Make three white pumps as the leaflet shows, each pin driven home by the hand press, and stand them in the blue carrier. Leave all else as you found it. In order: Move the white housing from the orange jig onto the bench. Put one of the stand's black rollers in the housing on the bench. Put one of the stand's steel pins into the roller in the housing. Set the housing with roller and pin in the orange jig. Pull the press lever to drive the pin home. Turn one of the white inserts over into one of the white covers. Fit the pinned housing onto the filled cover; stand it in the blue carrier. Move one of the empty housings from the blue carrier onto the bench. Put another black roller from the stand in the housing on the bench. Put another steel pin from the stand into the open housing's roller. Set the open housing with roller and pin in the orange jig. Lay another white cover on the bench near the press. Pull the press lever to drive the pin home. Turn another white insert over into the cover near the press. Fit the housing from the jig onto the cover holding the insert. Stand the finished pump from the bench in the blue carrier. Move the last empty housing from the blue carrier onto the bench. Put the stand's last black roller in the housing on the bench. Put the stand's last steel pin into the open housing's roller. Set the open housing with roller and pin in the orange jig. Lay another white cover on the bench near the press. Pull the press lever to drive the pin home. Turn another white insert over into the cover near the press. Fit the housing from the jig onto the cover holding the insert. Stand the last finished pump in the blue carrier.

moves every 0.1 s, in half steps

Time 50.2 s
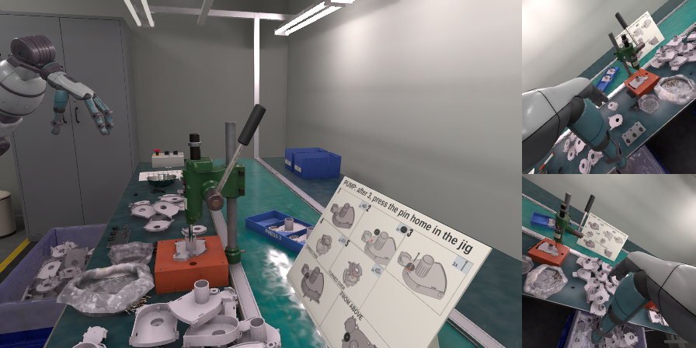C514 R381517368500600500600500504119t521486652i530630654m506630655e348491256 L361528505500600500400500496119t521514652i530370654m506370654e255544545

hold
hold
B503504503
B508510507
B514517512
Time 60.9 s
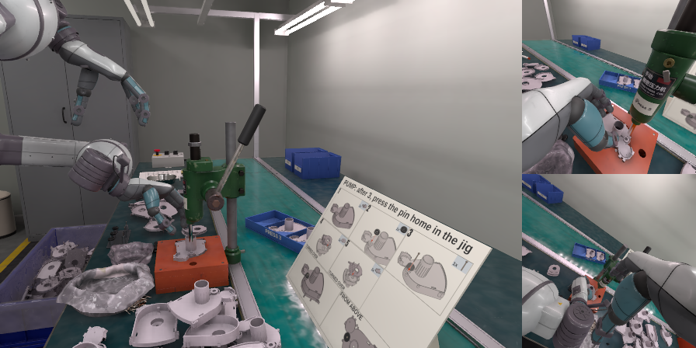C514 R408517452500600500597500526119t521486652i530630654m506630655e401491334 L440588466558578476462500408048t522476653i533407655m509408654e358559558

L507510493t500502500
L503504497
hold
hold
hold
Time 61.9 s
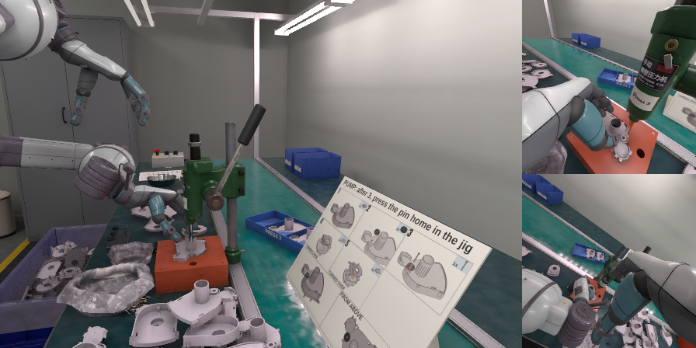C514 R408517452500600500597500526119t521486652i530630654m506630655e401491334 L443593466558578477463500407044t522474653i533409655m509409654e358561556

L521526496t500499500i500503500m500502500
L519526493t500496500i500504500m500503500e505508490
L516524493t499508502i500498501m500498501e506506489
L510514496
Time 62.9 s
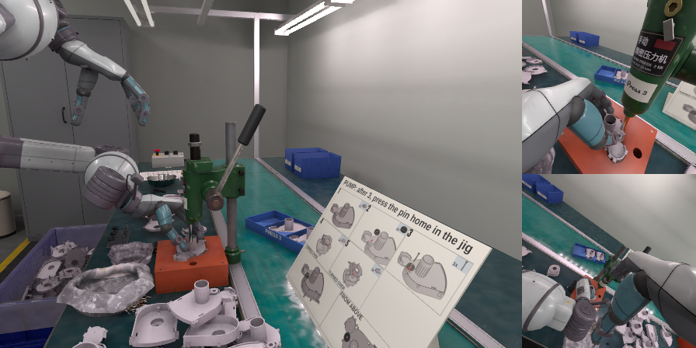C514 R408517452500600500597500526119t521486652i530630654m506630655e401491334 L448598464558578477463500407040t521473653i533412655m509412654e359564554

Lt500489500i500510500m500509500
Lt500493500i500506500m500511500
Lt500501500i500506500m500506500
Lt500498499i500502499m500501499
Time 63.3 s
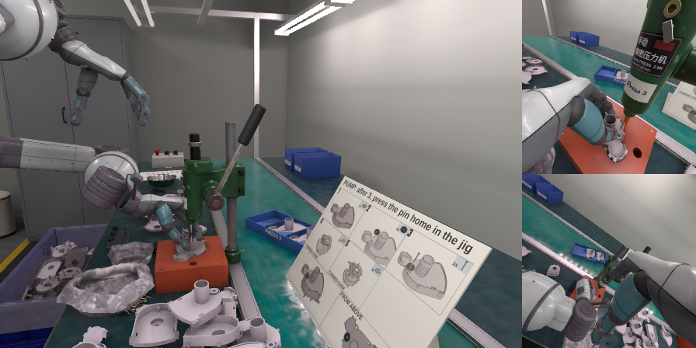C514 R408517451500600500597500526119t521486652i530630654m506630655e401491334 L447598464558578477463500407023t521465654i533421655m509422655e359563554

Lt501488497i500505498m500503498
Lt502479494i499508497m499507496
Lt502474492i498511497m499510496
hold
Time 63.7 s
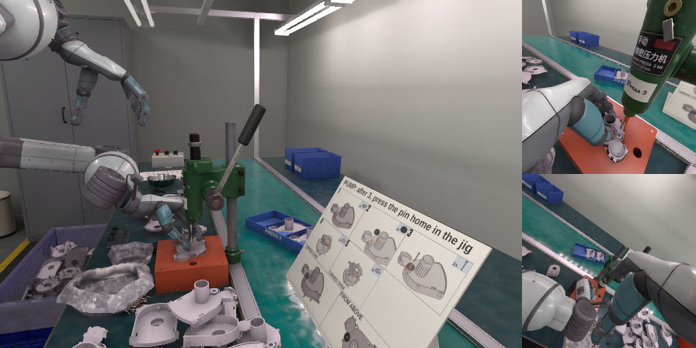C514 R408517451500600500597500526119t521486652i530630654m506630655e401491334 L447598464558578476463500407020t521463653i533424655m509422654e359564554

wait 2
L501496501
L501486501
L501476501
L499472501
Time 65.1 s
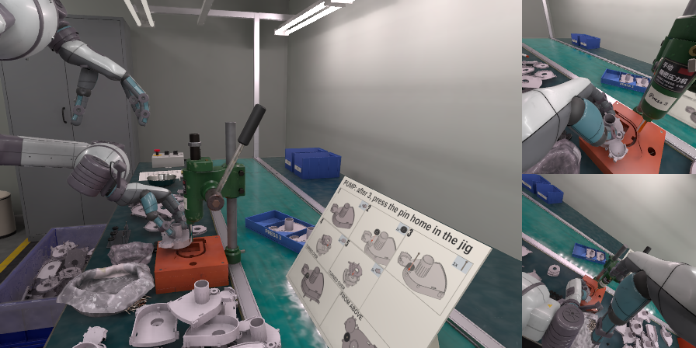C514 R408517452500600500597500526119t521486652i530630654m506630655e401491334 L436591471558577474458500409019t521463653i533423655m509422654e351560564

L495466585499538501500e384462601
L505468584499542501500e378462592
L506474574500544500500e384468576
L509482565500544500500e396474559
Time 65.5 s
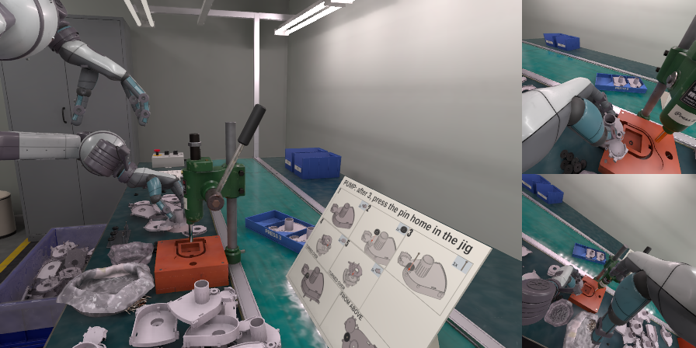C514 R408517452500600500597500526119t521486652i530630654m506630655e401491334 L435586486548578460436500424019t521463653i533423655m509422654e329553582

L511488558500544500500e408476548
L514492553499544499500e421476539
L511500547499544499500
L514502541499542499500
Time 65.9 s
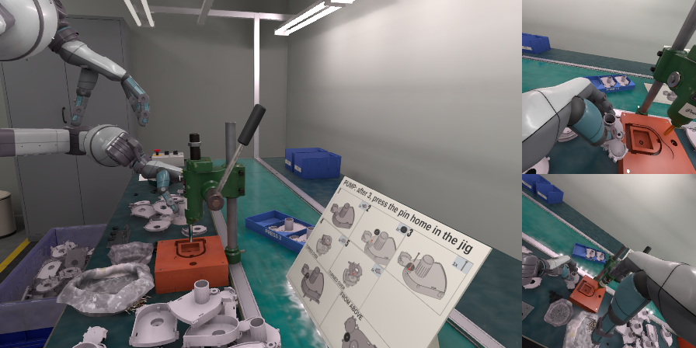C514 R408517452500600500597500526119t521486652i530630654m506630655e401491334 L436584495534578447416500446019t521463653i533423655m509422654e313548590

L516506537500542500500
L517510530500542500500
L518516527499542499500
L519522523499542499500
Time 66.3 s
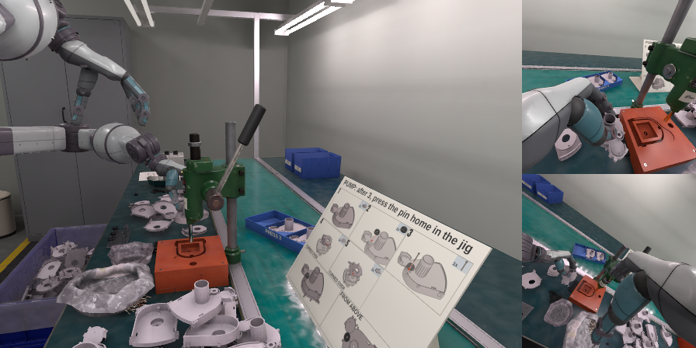C514 R408517452500600500597500526119t521486652i530630654m506630655e401491334 L438586501517578440404500473019t521463653i533423655m509422654e309546592

L522528520500542500500
L522536515500542500500
L519542512499540499500
L515548510500536500500
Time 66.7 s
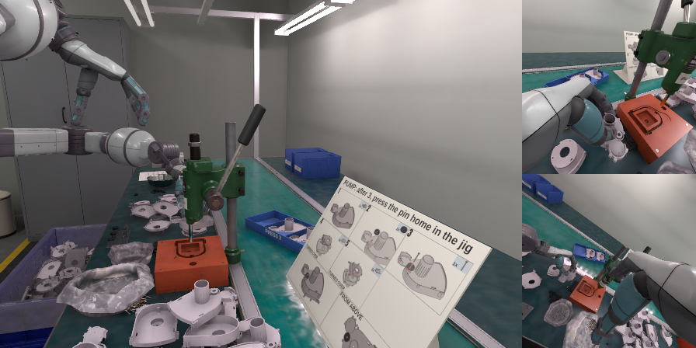C514 R408517452500600500597500526119t521486652i530630654m506630655e401491334 L441593504500578437400500501019t521463653i533423655m509422654e313550590

L511538506500526500500e527526485
L506520503
L501504501
hold
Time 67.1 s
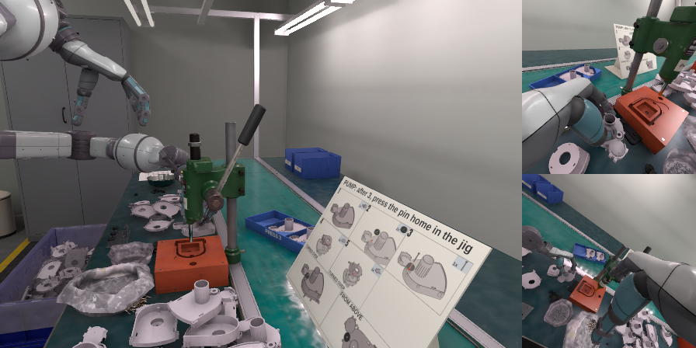C514 R408517452500600500597500526119t521486652i530630654m506630655e401491334 L443598505492578438401500513019t521463653i533423655m509422654e317553588

hold
hold
L500516500503504497500
L497530500503508494500t502477493i499512496
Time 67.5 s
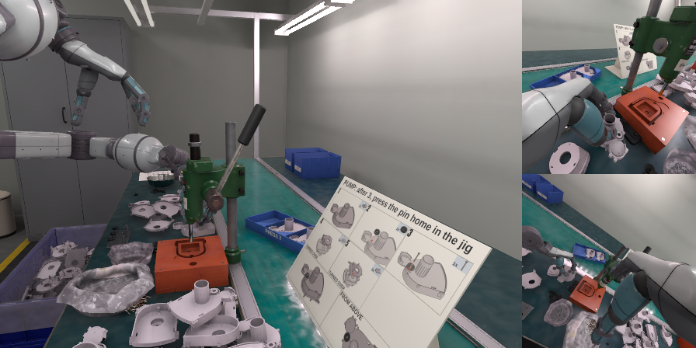C514 R408517452500600500597500526119t521486652i530630654m506630655e401491334 L443599505492578438401501513019t521463653i533423655m509422654e316553588

L496540498
L497536500501502499500
L500534500
L500530500
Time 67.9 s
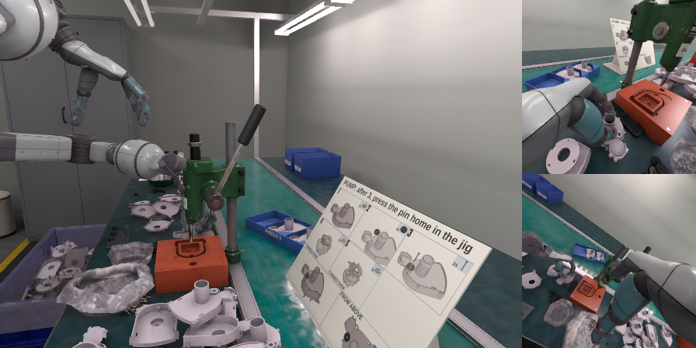C514 R408517452500600500597500526119t521486652i530630654m506630655e401491334 L442606505492579440401503516019t521463653i534424654m509422654e316557587

L501520499
hold
hold
L500504500
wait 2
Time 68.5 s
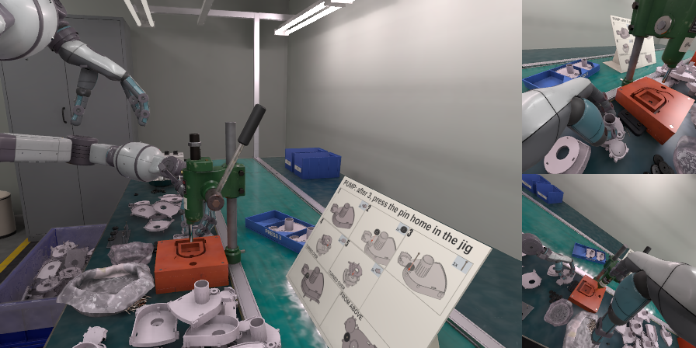C514 R408517452500600500597500526119t521486652i530630654m506630655e401491334 L442608505492579440401503516019t522463653i534424654m509422654e317558587

Lt500488497i499506498m500505498
L501502501t499500500i500501500m500501500
Lt500501500i500499500m500499500
L500500503
L500498503t500500499i500499500m500499500
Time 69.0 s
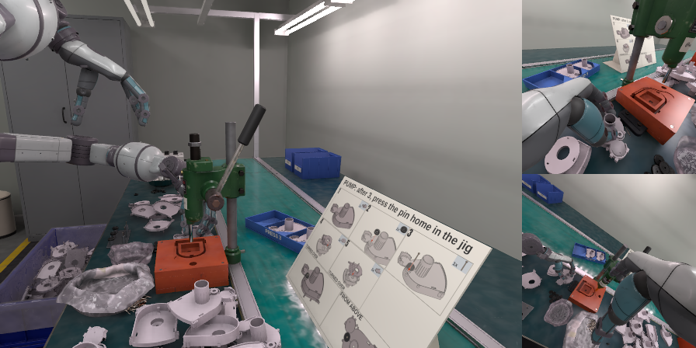C514 R408517452500600500597500526119t521486652i530630654m506630655e401491334 L442608506492579440401502516023t522465653i535422655m509421654e317558587

Li500499500m500498500e499492501
L500496503t500504500i500495500m500495500
L501492504t500509500i499490499m500490500
L501480513t500511500i499488500m500489500
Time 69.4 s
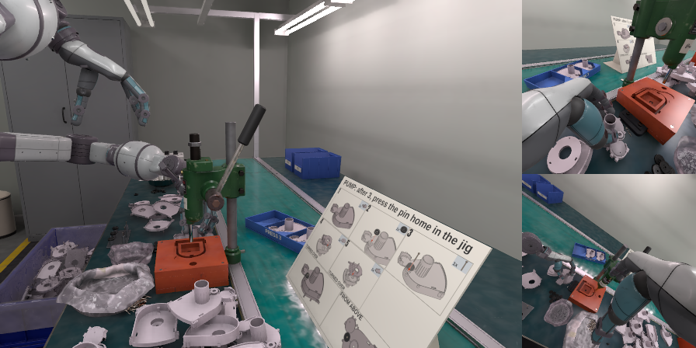C514 R408517452500600500597500526119t521486652i530630654m506630655e401491334 L442607506492579440401502516037t522471653i534414654m509413654e316557587

L502466520t500510500i499489500m500490500
L503454527t500505500
L503452530
L505456528
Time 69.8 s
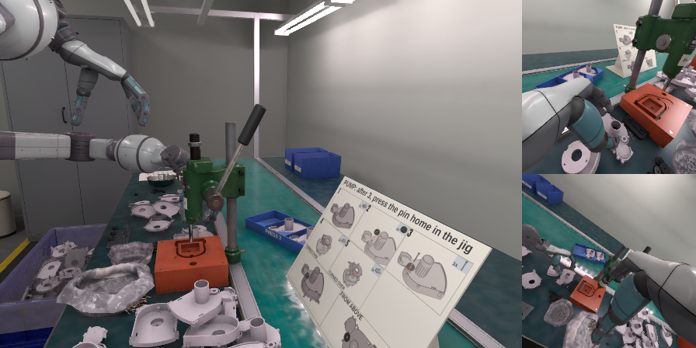C514 R408517452500600500597500526119t521486652i530630654m506630655e401491334 L443598512492579440401503516052t522478653i533406655m509405654e315555588

L504464524e498482504
L502480511
hold
hold
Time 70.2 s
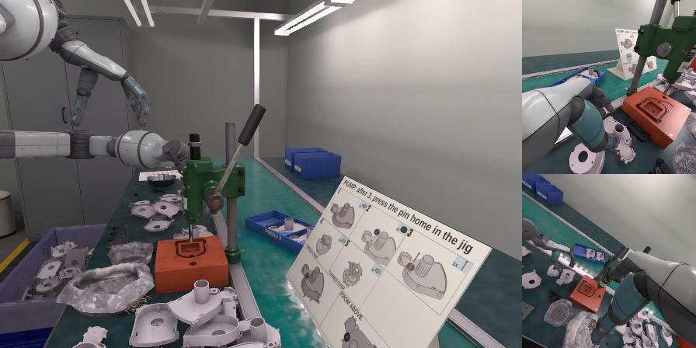C514 R408517452500600500597500526119t521486652i530630654m506630655e401491334 L443595514492579440401502516052t522478653i533406655m509405654e315553589

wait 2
Lt500504501i499495501m500506498
Lt500514502i496483502m498524485
Lt500526501i494472500m498533465
Lt500529498i493473497m500530448
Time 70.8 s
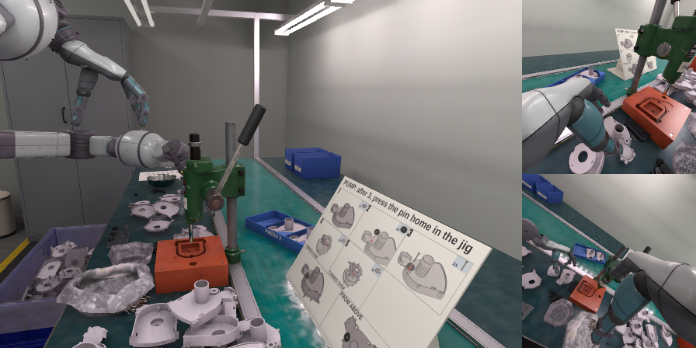C514 R408517452500600500597500526119t521486652i530630654m506630655e401491334 L443595514492579440401502516069t521499655i529382656m507437626e315553589

Lt500520497i492483496m501515463
Lm501505482
Lm501501493
Lm500500494
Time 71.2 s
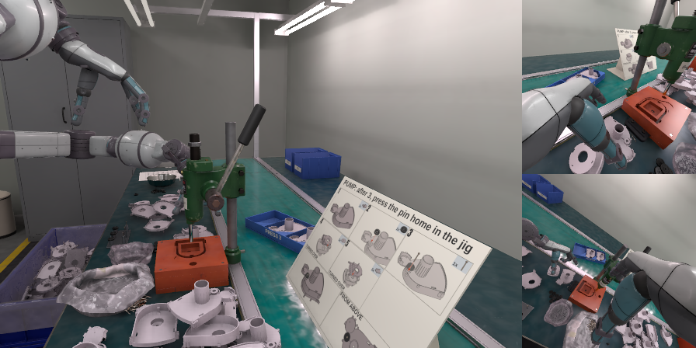C514 R408517452500600500597500526119t521486652i530630654m506630655e401491334 L443595514492579440401502516084t521513652i522370653m508446596e315553589

hold
hold
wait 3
L486486497503504497500i500508502
L472472493507508496500t500496501i500511502
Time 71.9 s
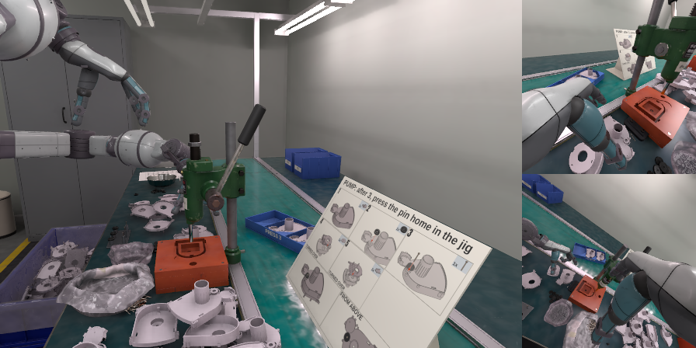C514 R408517452500600500597500526119t521486652i530630654m506630655e401491334 L442593513492580441402503518082t521513652i522375654m508446593e314552589

L454466489513512493500t500493501i500513501
L442470485514514492500t500490501i500511500
L434480482516516491500t500490500i500510500
L431488482517518492500t500490500i500510500e461480514
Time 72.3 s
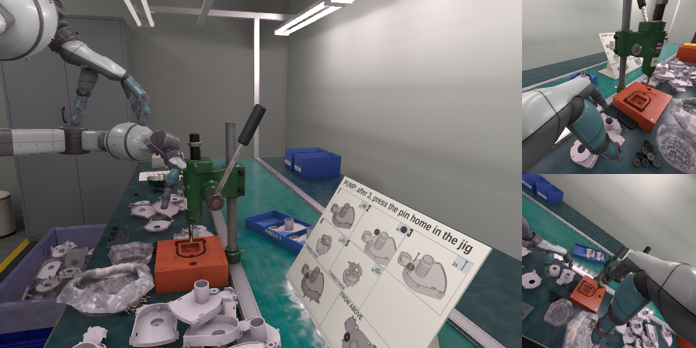C514 R408517452500600500597500526119t521486652i530630654m506630655e401491334 L430588511492587451404507528062t522501653i522391654m508446593e307549592

L430496481517518492500t500490500i500510500e463476513
L431498482517518492500t500490500i500510500e460482513
L431504479517518492500t500489500i500510500
L433506481519518493500t500489500i500511500
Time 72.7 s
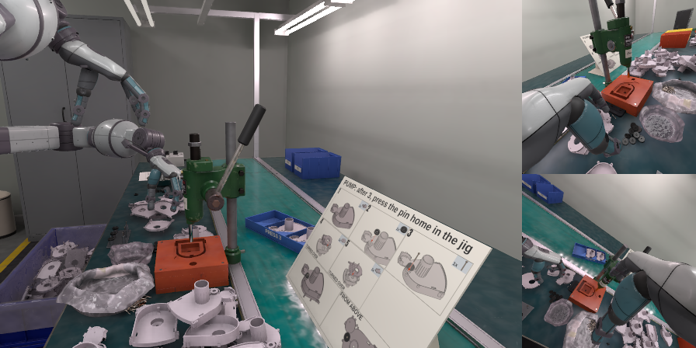C514 R408517452500600500597500526119t521486652i530630654m506630655e401491334 L416589507492593463409509540042t522488653i522404655m508446593e299546595

L433510481519516493500t500489500i501511500
L433510481516516493500t500490500i501510500
L433514481516518493500t500490500i500504500
L433516481517518495500t500490500i500504500e472492505
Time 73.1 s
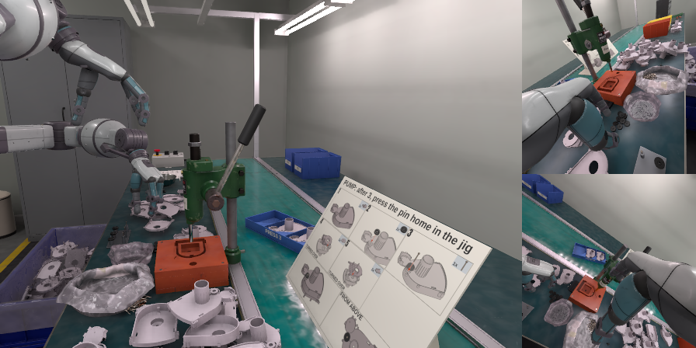C514 R408517452500600500597500526119t521486652i530630654m506630655e401491334 L403591504494597475414508551024t522475653i523414655m508446593e292545596

L435520481519518493500t500500499i500502500e470490506
L435524481519518493500t500494498i501511498m500500498e472492505
L435528481517518495500t500498500i500501500m501500500
L435532481517518495500t500497501m500500501
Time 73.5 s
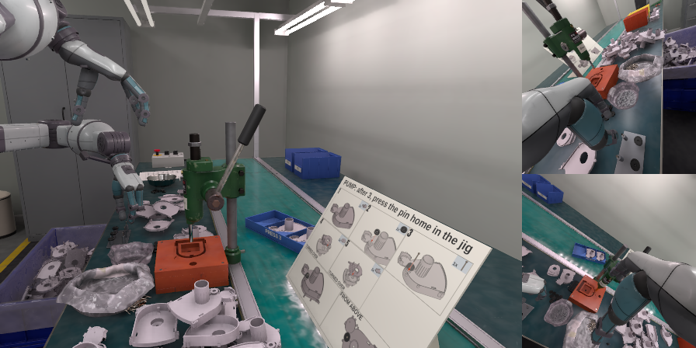C514 R408517452500600500597500526119t521486652i530630654m506630655e401491334 L390597501496599488422504562017t522470653i523419654m509446592e286543597

L441536481516518496500t500498501
L448540483514516495500t500494499i500506499m500500499
L461538487511512498500t500499500i500499500m500499500
L473532492509508497500
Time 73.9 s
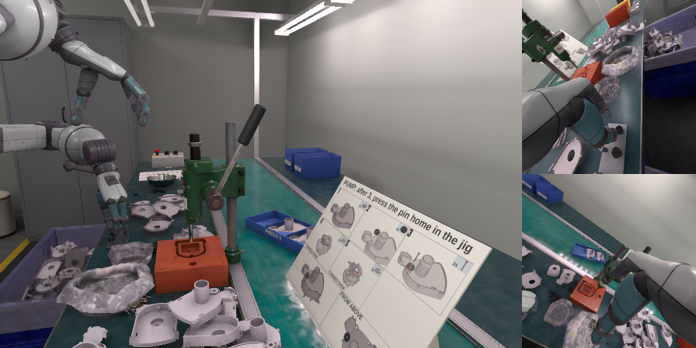C514 R408517452500600500597500526119t521486652i530630654m506630655e401491334 L380604499499600498428501570014t522467653i523419654m508445593e282545598

L487518495m500500501
hold
L500502500
hold
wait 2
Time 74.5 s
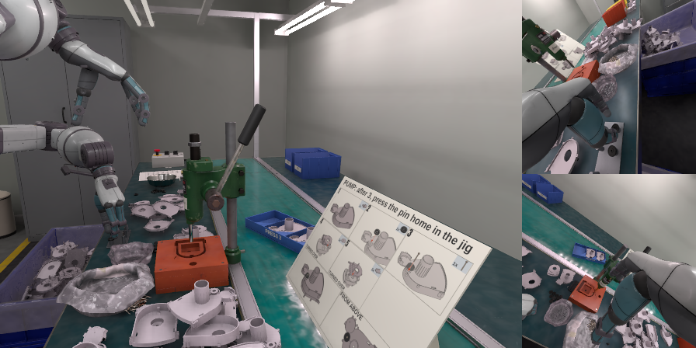C514 R408517452500600500597500526119t521486652i530630654m506630655e401491334 L379606498499600499429500570017t522468653i523416655m509446593e282546598

L496510501
L493520504
L493526504
L497522503
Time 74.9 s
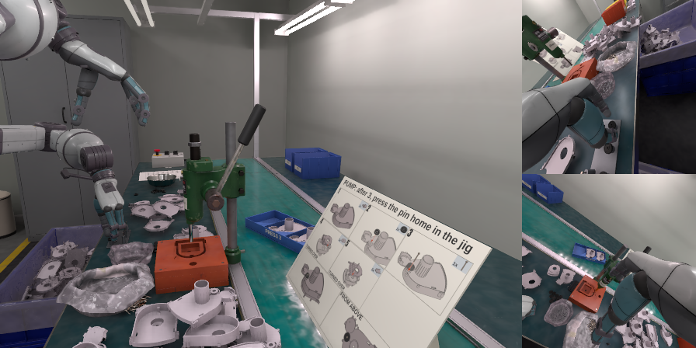C514 R408517452500600500597500526119t521486652i530630654m506630655e401491334 L378610499499600499429500570017t522468653i523416655m509446593e280546598

L499514501
L500506500
hold
hold
Lt500496500i500502500
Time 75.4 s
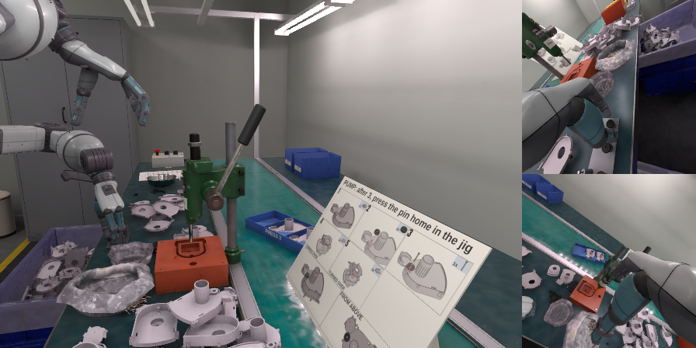C514 R408517452500600500597500526119t521486652i530630654m506630655e401491334 L378611499499600499429500570016t522468653i523416655m509446593e280547598

Lt500494500i500504500
hold
Lt500496500i500504500
Lt499496500i500504500
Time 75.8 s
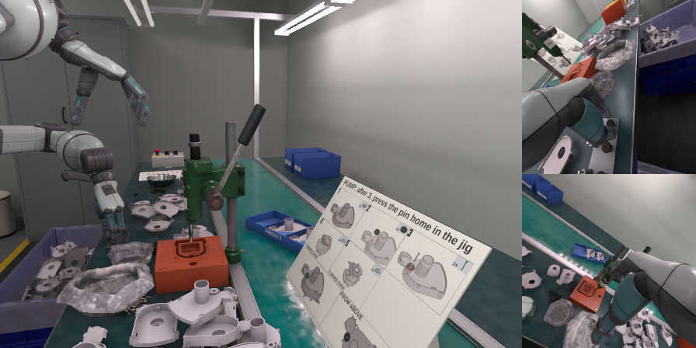C514 R408517452500600500597500526119t521486652i530630654m506630655e401491334 L378611499499600499429500570008t522462653i523421655m509446593e280547598

Lt500499500i501504500
Lt500501500i501504500
Li500504500
Lt500496499i500501499m500500499
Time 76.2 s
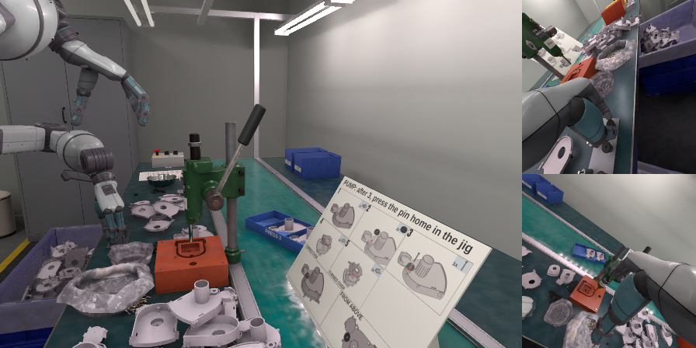C514 R408517452500600500597500526119t521486652i530630654m506630655e401491334 L378611499499600499429500570007t521463654i524425655m509446593e280547598

Lt501491498i501504499m500500497
Lt501487496i501508497m500501496
Lt501488497i501510497m500500496
Lm500500496
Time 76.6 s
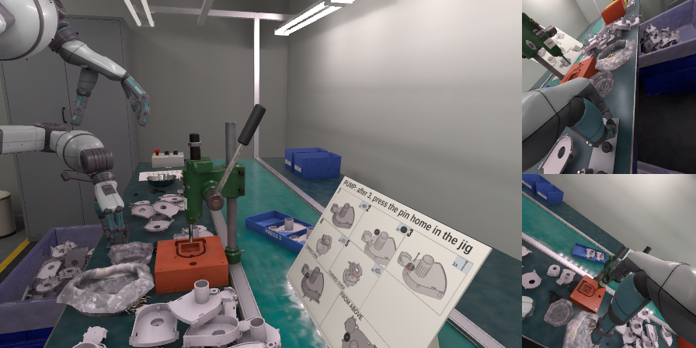C514 R408517452500600500597500526119t521486652i530630654m506630655e401491334 L378611499499600499429500570004t521460653i524425654m509446589e280547598

Lm500500496
L500492500m500500496
L501480501m500500496e504486499
L514464500499502501500
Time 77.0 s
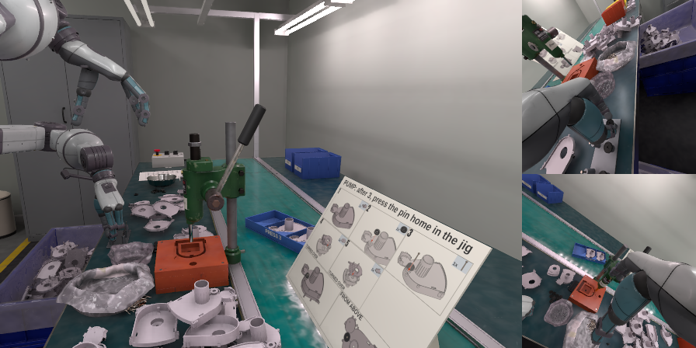C514 R408517452500600500597500526119t521486652i530630654m506630655e401491334 L378608499499600499429500570004t521460653i524425654m509446583e280546598

L534452501499506501500m500500496
L561450503500510500500
L589458504500514500500
L609470505501516501500m500499498
